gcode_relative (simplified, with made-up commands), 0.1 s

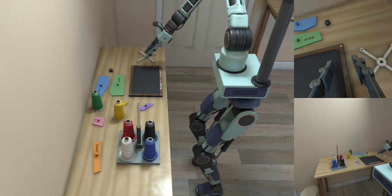R 452 -275 104, 61 6 -79, 5 -100 -4, 45. Base. Camera 446 1174 1057, 1 -74 -67, -100 -1 1

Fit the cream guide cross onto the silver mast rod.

G91 G1 X-1.7 Y-21.2 Z-4.6 A-0.4 B0.4 C-2.0 S45.0
